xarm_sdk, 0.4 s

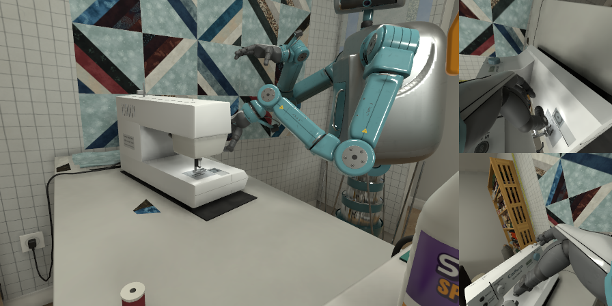R 459 51 425, 36 83 -43, 93 -27 27, 96, tips 15 -12 123, 21 106 124, 4 106 125. L 521 272 133, 33 52 -79, -84 54 0, 13, tips 18 -28 106, 18 -68 107, 6 -44 74. Camera 340 1011 323, 19 -95 -25, -98 -20 3
right.set_servo_cartesian([458.6, 51.0, 425.3, 148.0, -59.8, 102.0])
right.set_gripper_position(850)
right.move_thumb(15.0, -12.0, 123.1)
right.move_index(21.2, 105.6, 124.3)
right.move_middle(4.0, 106.3, 125.3)
left.set_servo_cartesian([520.9, 272.1, 132.9, -179.7, 38.1, -122.3])
left.set_gripper_position(115)
left.move_thumb(18.2, -27.6, 106.0)
left.move_index(17.5, -67.7, 107.5)
left.move_middle(6.3, -43.5, 74.4)

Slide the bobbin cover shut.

right.set_servo_cartesian([458.6, 50.9, 425.0, 148.1, -59.7, 101.9])
left.set_servo_cartesian([510.3, 259.1, 147.7, -179.9, 38.1, -122.2])
left.set_gripper_position(122)
left.move_thumb(18.0, -27.2, 105.9)
left.move_index(17.5, -67.8, 107.6)
left.move_middle(6.3, -43.5, 74.5)
